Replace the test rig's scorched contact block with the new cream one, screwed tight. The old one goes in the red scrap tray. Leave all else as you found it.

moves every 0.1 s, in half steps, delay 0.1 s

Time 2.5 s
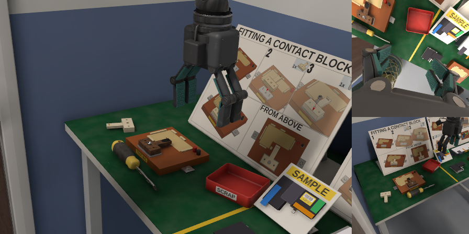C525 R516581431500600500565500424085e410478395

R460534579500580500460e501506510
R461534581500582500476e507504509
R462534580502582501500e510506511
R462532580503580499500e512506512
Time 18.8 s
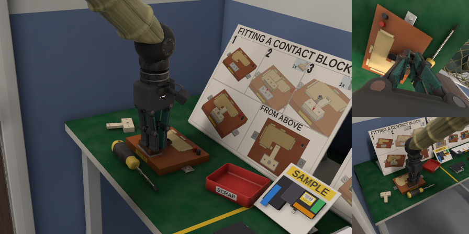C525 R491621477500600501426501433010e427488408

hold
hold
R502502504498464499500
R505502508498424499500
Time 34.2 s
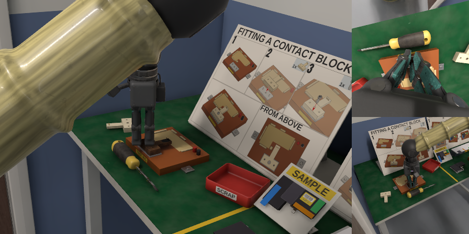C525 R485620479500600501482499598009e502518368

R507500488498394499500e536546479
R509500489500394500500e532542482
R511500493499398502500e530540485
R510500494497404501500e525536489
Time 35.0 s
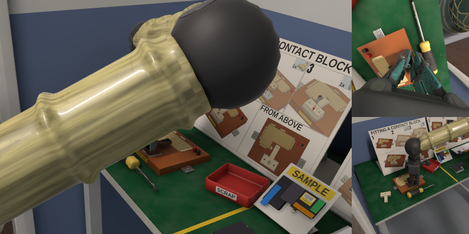C525 R489619476500600500400500508016e514534361

hold
hold
hold
hold
R495500501500536500500
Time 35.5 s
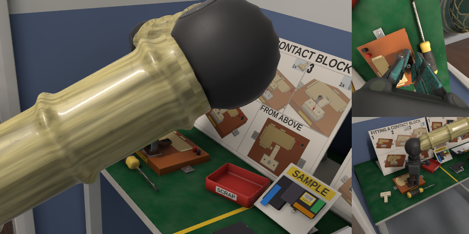C525 R489620476500600500400500508017e513534362

R489500503500574500500
R485498505500596500500e477464512
R489498507500602500500e473462514
R490500508500606500500e469460517
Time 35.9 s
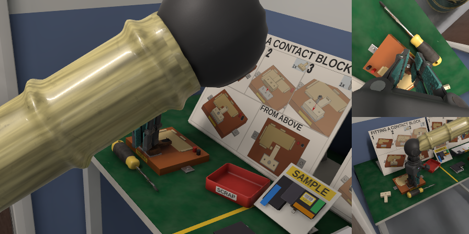C525 R486620477500600500419500559017e510528363

R491498511501608498500e465456519
R493498512501608498500e463456522
R496498514500610500500e460454525
R501500514500612500500e456454527
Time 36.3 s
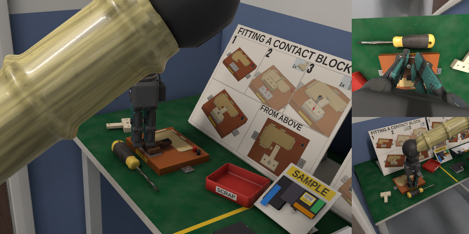C525 R485620480500600500497500600017e501517369

R503500514501614498500e450454529
R506498513501616498500e446452528
R507498511500618500500e442454531
R510498511500618500500e441454533
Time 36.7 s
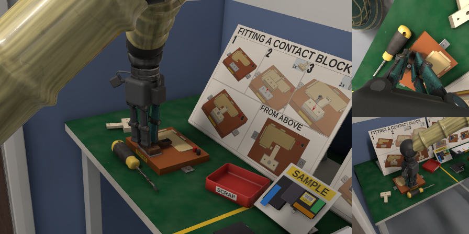C525 R486620482500600500567500575017e493509374

R512500507501616498500e439456532
R514498504501616498500
R514498499500618500500
R514498497500618500500
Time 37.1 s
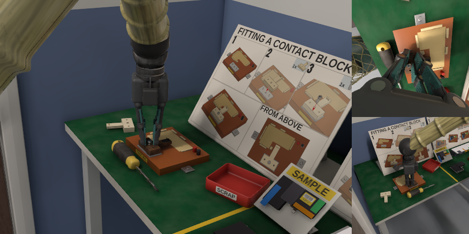C525 R489620483500600500599500485017e476498383

R513500494501616498500e427466533
R511500493501616498500
R509498489500616500500
R505498487500616500500
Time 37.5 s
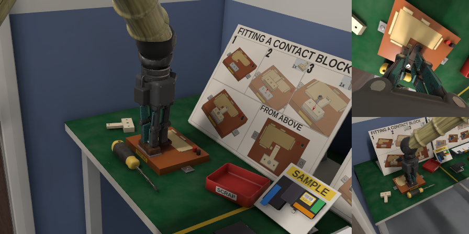C525 R492621482500600500561500420017e463492388

R504498486500618500500e417478542
R501500487500618500500e417484542
R497500486500616500500e413490544
R494500487500610500500e415494545
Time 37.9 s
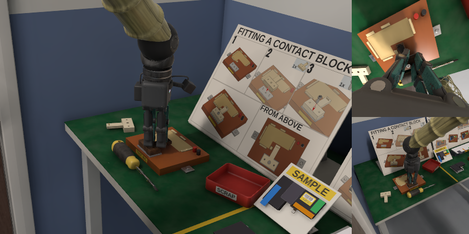C525 R492621479500600500467500406017e441487400

R493498489500598500500e422498542
R495498492500570500483e442502531
R498500496498532499500e473502514
hold
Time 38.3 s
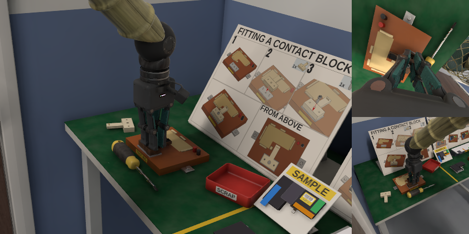C525 R491620477500600500424500435010e430487406

R500500500500500500500
hold
hold
R503500502500462500500
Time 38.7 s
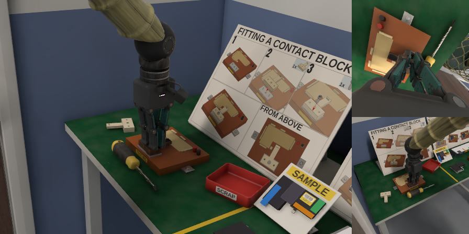C525 R491620477500600500424500436009e429487406

R506500506500424500500
R506500510500400500500
R505502512500388500500
R501502514500382500500e594512451
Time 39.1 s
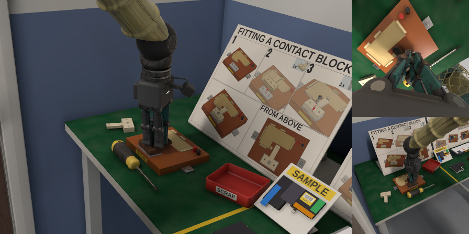C525 R492620479501600500482500402009e443487399

R497502512499382502500e597518450
R495502513499382502500
R491502511501382503500
R488502509501382503500
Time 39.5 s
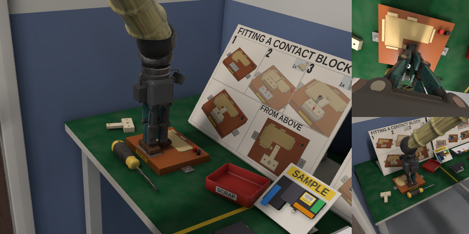C525 R492620482501600499555499417009e457490392

R487502506501382503500e586534458
R485502502499382502500e586540458
R484502500499382502500
R484502495499382502500
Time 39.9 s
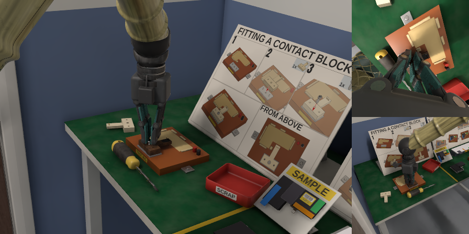C525 R489620484501600500599498490009e474497383

R485502494500382504500
R487502490498384503500e573552464
R488502488498384503500e570552465
R490502485499382502500e564552466
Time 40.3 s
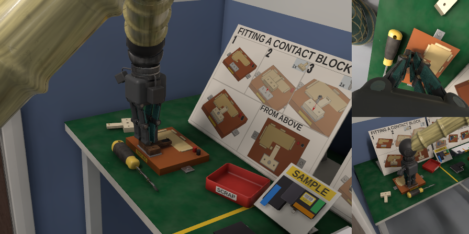C525 R486620483501600500571499570009e488506376

R493502484499382502500e559552467
R496502484498384503500e552552471
R500502484496388502500e549552473
R502502485497390501500e545550475
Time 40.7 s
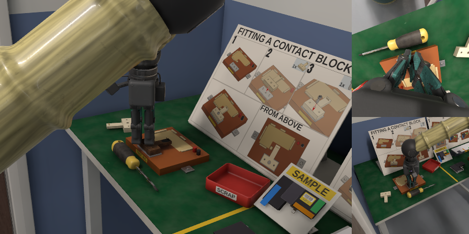C525 R485619480500600501492499600009e500516369

R504500486499392502500e539546477
R507500488499394502500e536544479
R509500489497394501500e531544483
R510500492497398501500e529542487
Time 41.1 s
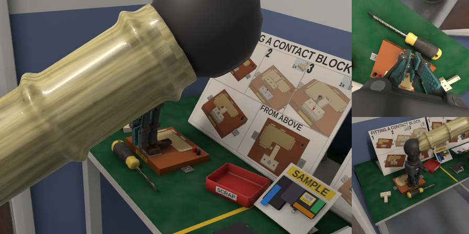C525 R487619477500600501423500563009e509526364

R510500494499404502500e525538489
R507500497500430500510e516526493
R503500499500468500508
hold
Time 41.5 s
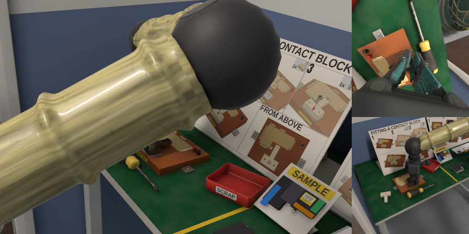C525 R489619476500600500400500509015e514534361

hold
R498500499500500500500
hold
hold
hold
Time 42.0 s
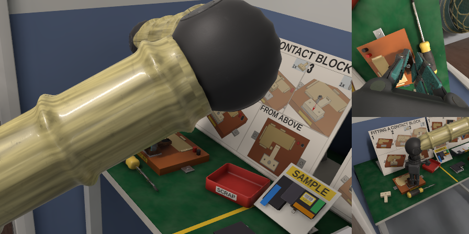C525 R489619476500600500400500508017e514534361

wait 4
R495498501500536500500
R489500503500574500500
R485500505500594500500e476464513
R489498507498602499500e475462515
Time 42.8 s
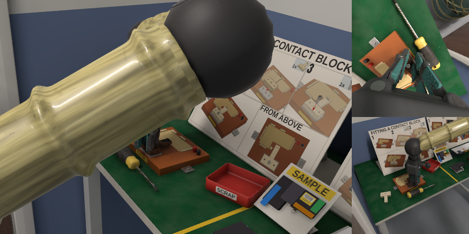C525 R487619476500600500409500542017e512531362

R490498508500606500500e471460518
R491500511501608498500e467458520
R493500512501608498500e463456522
R498498515500610500500e460454525
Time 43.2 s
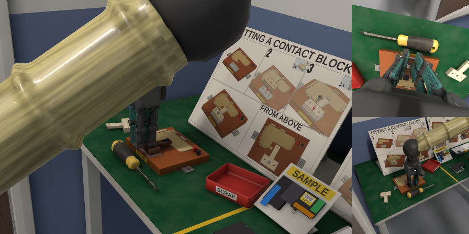C525 R485620478500600500467500594017e506522366

R501500514500614500500e455454525
R502500513501616498500e451454527
R506498513501616498500e449452528
R509498512500616500500e445452530
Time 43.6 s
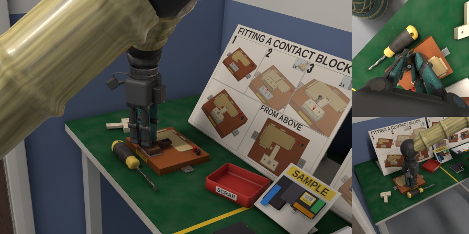C525 R485620481500600500549500587017e496513372

R510498511500616500500e442454531
R512500507500618500500e438456530
R514498504501618498500e435456531
R514498499501616498500e432458532
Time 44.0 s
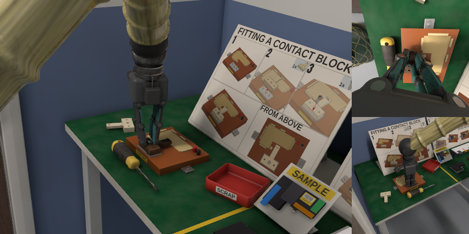C525 R488620483500600500598500518017e484503378

R514498497500616500500e430460533
R513498494500618500500e426464535
R511500493500618500500e423466536
R509500489501616498500e419470538
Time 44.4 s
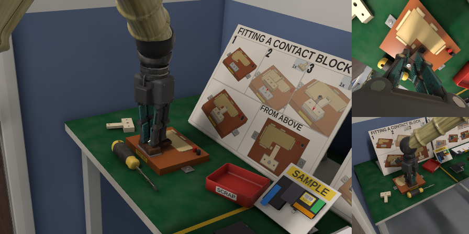C525 R491620482500600500569501427017e465492387

R505498487500616500500e416474539
R504498486500616500500e415478541
R501498487500616500500e413482544
R497500486500616500500e411488545
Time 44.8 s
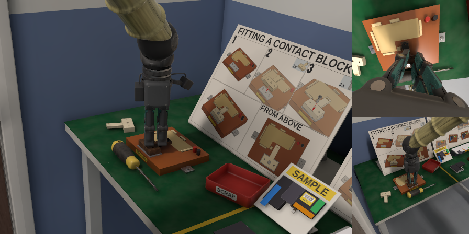C525 R492620480500600500499500400017e451488394

R494500487500610500500e415494545
R493500489498598499500e422498542
R495498492500570500482
R497500498500534500500
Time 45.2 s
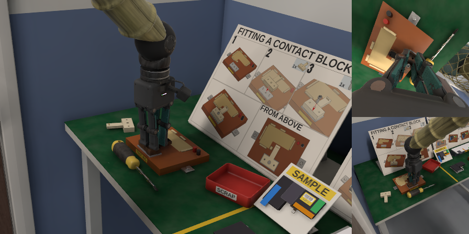C525 R491620477500600500430500429017e433487403

hold
hold
hold
hold
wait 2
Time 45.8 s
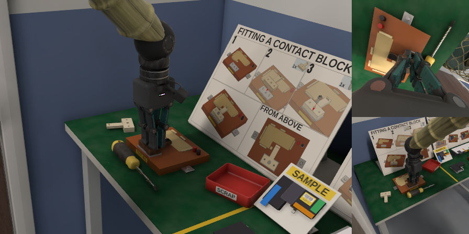C525 R491620477500600500424500435009e430487405

R502500501500464500500
R504500505500428500500
R505500508499404502500
R503500511498394499500
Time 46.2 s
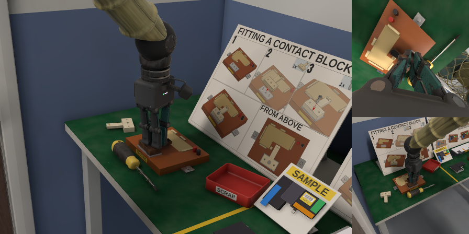C525 R492620478500600500450500413009e435487402

R500500512498400499500e580510459
R499500509500416500500e573512464
R500500504499448502500
hold
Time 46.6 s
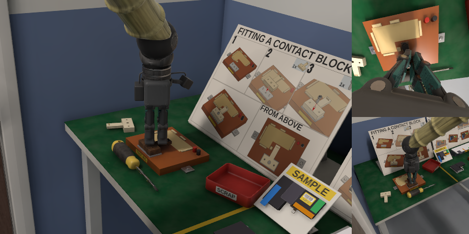C525 R492620480500600500514500401009e451488394

R498500499500496500500
hold
hold
R498494499
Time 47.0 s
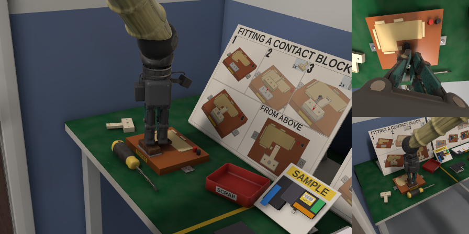C525 R492620481500600501518501402009e453489393

R498488499
R498478499
R498474499
R500474500
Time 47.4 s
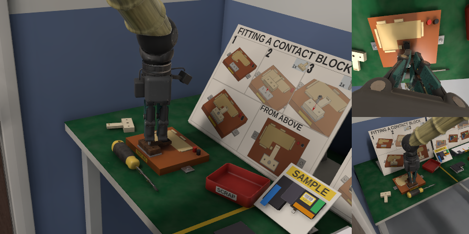C525 R492617480500600500518500402009e452488392

R498474503
R489468522500508500500
R477466547500518500500
R460482583500530500500
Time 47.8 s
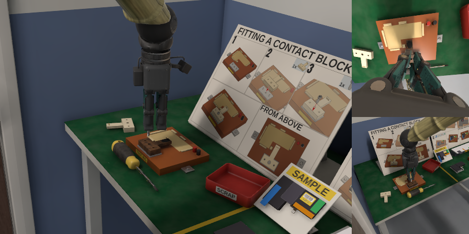C525 R491610483500600500514500401009e450486391

R451502610500540500500
R445514623500544500500e444542602
R446516619500542500500e448546595
R459526589503534499500e462542575
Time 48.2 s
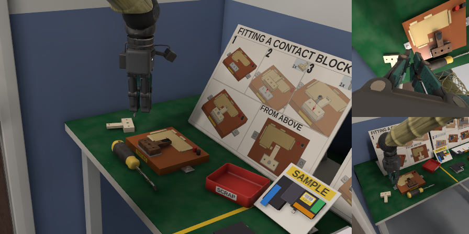C525 R480611507500600499485499401009e439492409

R473538558503522499500
R489536526
R499526506502504501500
R499512497
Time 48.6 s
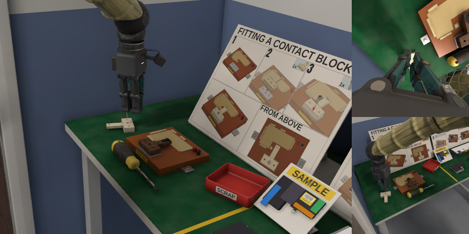C525 R475618518500600500471500404009e433500422

hold
R500500500
hold
hold
hold
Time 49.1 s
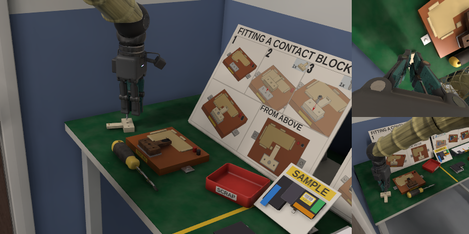C525 R475619517500600500471500404009e433500422

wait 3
R500502500
R500504500
R500506500
R500508500
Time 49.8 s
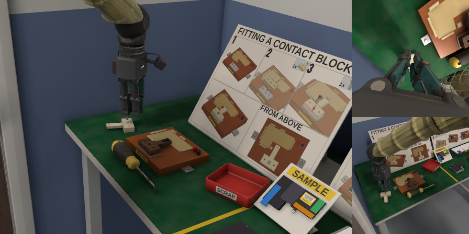C525 R476619517500600500471500404009e434500422

R500510500
R502512501
R500514500
R500516500
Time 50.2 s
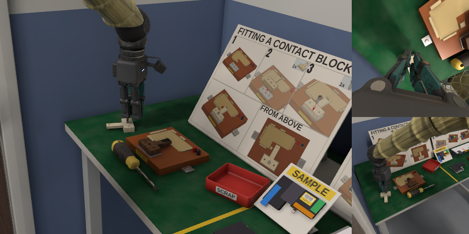C525 R476622517500600500471500404009e434502423

R500514500
R500510500
R500506500
hold
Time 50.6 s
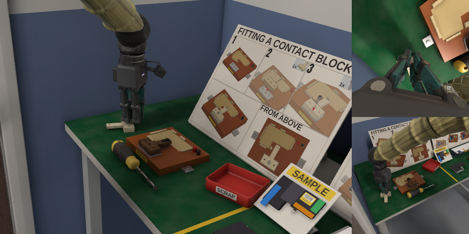C525 R476625517500600500471500404009e434502424

hold
hold
R500498500500500500520
hold
hold
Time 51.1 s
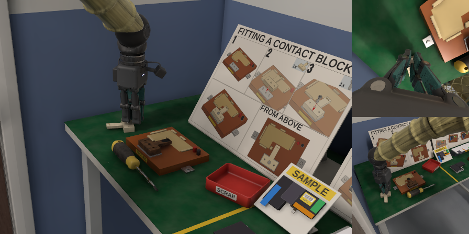C525 R476625518500600500471500404014e435503424

hold
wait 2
R498492499
R498480499
R503460495500494500500
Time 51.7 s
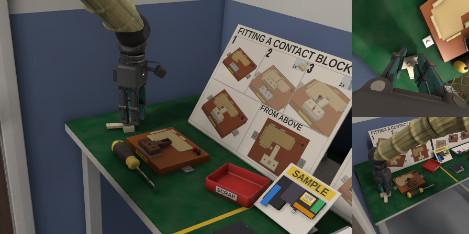C525 R476624517500600500471500404030e434502424

R512440484500486500500
R530442457500468500500
R552470424500444500500
R570494402500426500500e593472406
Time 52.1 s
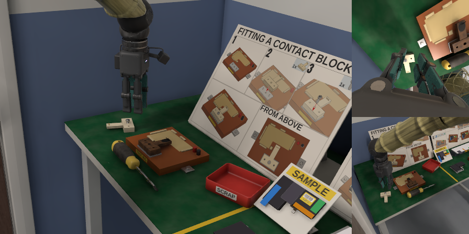C525 R479614513500600500483500401030e436497417

R575502393498420499500e604480399
R566508404498426499500e593490409
R551520426498440499500
R533534452497462501500
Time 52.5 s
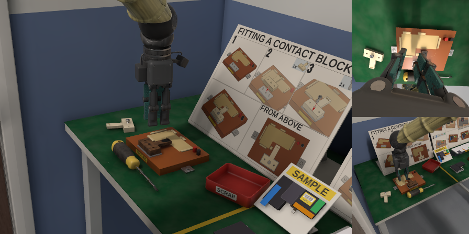C525 R494613492500600501538501407030e456492396

R515542479497484501500
R503538495
R499528502
R500516500500500500470
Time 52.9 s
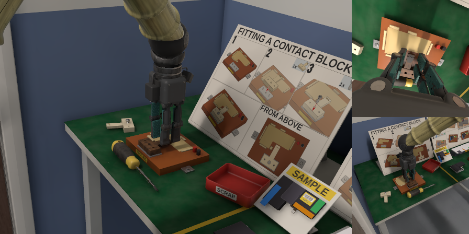C525 R498622486500600500553500415030e464495393

hold
hold
hold
hold
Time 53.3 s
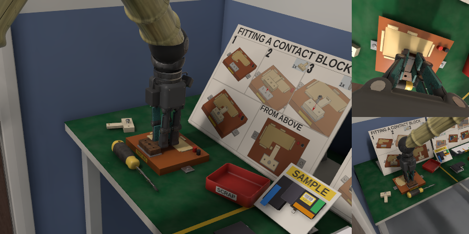C525 R498623486500600500553500415017e464495393

hold
R498494499
R498490499
R500482500
R500476500
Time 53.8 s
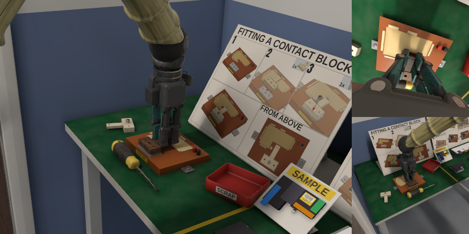C525 R498622486500600500553500415017e464495393

R503462495500496500500
R510456487500486500500
R533468468500452500500
R554488448500416500500e586522418
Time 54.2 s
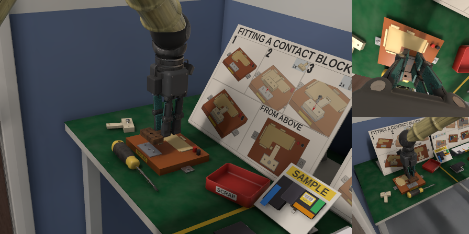C525 R501614482501600500567500426017e467493386

R568502436499400502500e604536403
R569504431499396502500e599542403
R567502435500396500500e591546405
R567504435498396499500e583552407
